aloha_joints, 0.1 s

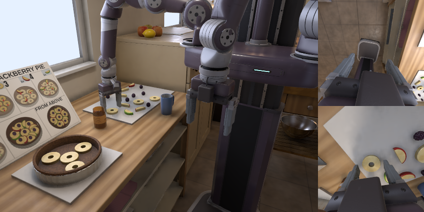R joints 73 73 -1 99 -1 9 31, 176 -566 41, 0 0 -100, -98 21 0, 72. L joints -33 23 32 104 0 22 32, 350 2 213, 0 0 -100, 0 -100 0, 94. Torso joints 842. Base. Camera 849 201 502, -74 -53 -42, -59 81 0
[-0.568, 0.397, 0.559, 1.808, 0.003, 0.377, 0.565, 1.00, 1.272, 1.278, -0.019, 1.720, -0.026, 0.156, 0.540, 0.77, 0.842, 0.000, 0.000, 0.000]

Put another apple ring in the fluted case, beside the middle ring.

[-0.568, 0.397, 0.559, 1.808, 0.004, 0.377, 0.564, 1.00, 1.274, 1.308, -0.014, 1.695, -0.030, 0.146, 0.542, 0.77, 0.842, 0.000, 0.000, 0.000]
